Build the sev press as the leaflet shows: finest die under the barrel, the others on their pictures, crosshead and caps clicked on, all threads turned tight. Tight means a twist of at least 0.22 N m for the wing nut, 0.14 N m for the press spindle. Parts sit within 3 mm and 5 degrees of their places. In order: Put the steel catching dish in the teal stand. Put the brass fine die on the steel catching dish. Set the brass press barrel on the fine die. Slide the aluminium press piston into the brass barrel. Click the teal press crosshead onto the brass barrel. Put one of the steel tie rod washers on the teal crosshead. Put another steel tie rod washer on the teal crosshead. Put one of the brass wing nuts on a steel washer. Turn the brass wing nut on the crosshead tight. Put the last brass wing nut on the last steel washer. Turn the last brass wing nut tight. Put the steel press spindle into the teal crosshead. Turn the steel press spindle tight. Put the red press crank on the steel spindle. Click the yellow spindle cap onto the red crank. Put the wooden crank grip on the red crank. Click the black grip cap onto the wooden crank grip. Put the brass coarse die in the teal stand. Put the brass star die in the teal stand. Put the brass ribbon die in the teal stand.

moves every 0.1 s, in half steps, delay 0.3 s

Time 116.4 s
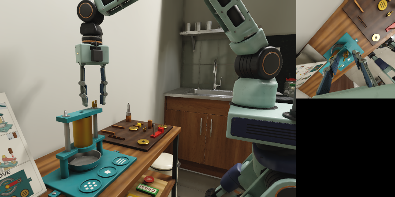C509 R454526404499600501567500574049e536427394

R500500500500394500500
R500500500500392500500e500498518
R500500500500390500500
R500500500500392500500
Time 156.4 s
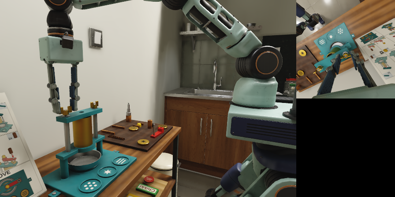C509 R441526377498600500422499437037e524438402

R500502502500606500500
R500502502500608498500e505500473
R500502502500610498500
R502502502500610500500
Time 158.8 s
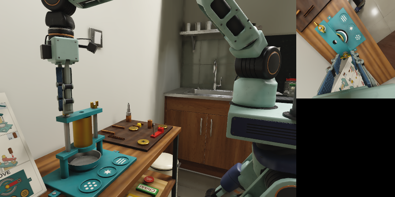C509 R441526377498600500548501412037e529442374

hold
hold
hold
R500502502500500500512
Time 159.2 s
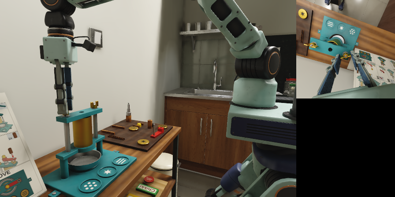C509 R441526377498600500512500401037e529443372

hold
hold
hold
R500500498500482500500
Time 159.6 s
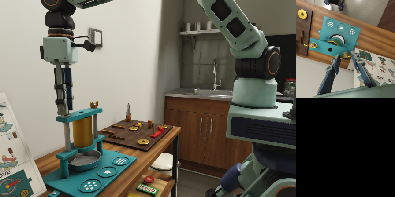C509 R441526378498600500512500401048e529443372

R500500498500452500500
R498498500500424500500
R500498502500404500500
R500500500500396500500e501492514
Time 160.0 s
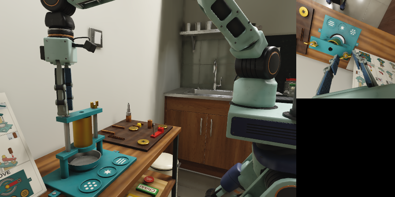C509 R441526377499600500529500404049e529443373

R500500500500390500500
R500500500500392500500
R500500500500392500500
R500500500500392500500
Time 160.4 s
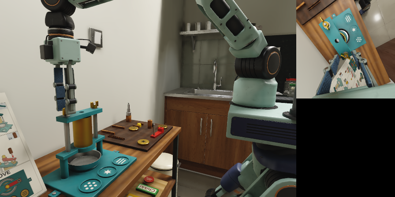C509 R441526377499600500587501450049e528441377

R500500500500394500500
R500500500500392500500
R500500500500392502500
R500500500500392502500
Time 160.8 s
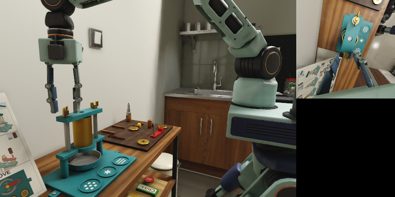C509 R441526377499600500596501529049e528439382

R502500500500390500500
R500500500500392500500
R498498500502392500500e497500515
R500498500502392500500
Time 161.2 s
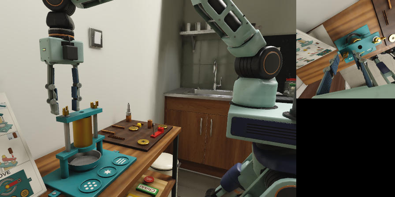C509 R441526377498600500545501589049e527438387

R500500498500392500500
R500500500500392500500
R500500500500390500500
R500500500500392500500
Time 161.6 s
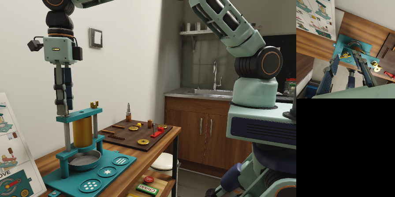C509 R441526377498600500466499594049e527437391

R500500500500392500500
R500500500500392500500
R500500500500392500500
R500500500500392500500
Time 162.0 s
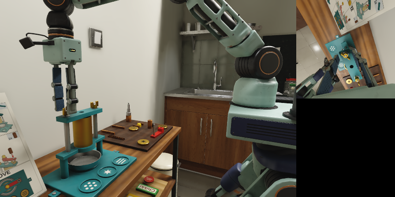C509 R441526377498600500408499539049e526437396

R500502500500394500500
R500502500500392502500
R500500500500394502500e499500513
R502498500502392500500
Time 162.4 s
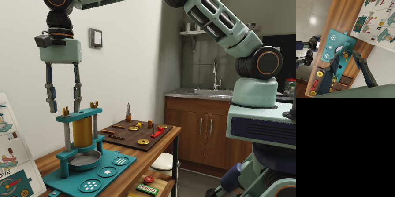C509 R441526377499600500409499459049e524439401

R500500500502390500500
R498500500500400500500
R500500500500414500500
R502500500500440500500
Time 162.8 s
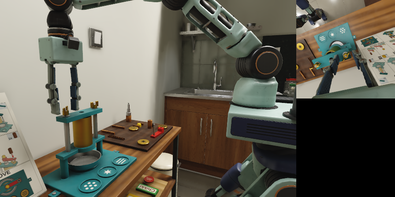C509 R441526377499600500467500406049e523439404

R500500500500472500500
R500500500
hold
R500500500500500500460
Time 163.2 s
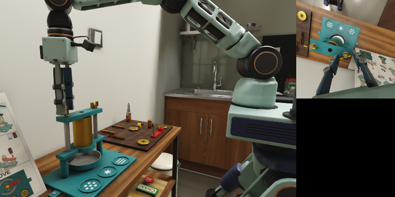C509 R441526377499600500513500401049e523440407

R500500500500500500460
R500500500500500500460
R500500500500500500460
hold
hold
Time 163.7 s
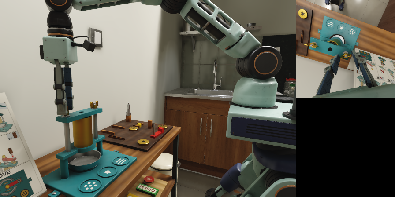C509 R441526377499600500513500401038e523440407

hold
hold
R500500500500532500500
R500500500500566500500
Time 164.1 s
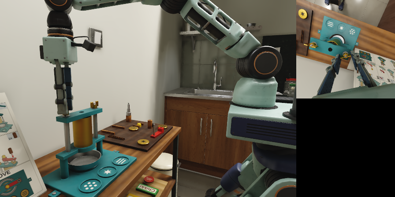C509 R441526377499600500513500401037e523440407

R500500500500590500500
R500500500500602500500
R500500500500608500500
R500500500500610500500
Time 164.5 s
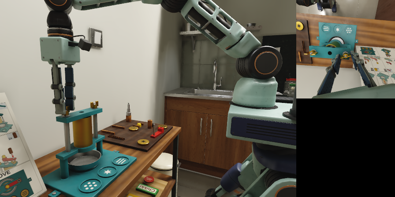C509 R441526377499600500472500404037e523439405

R500502500500608500500
R500502500500608500500
R500502500500608500500
R500502502500608500500
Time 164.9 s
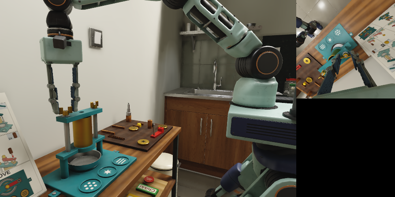C509 R441526377499600500411499455037e524438400

R500502502500608500500
R500502502502610500500
R500502500502608500500
R502502502500608500500
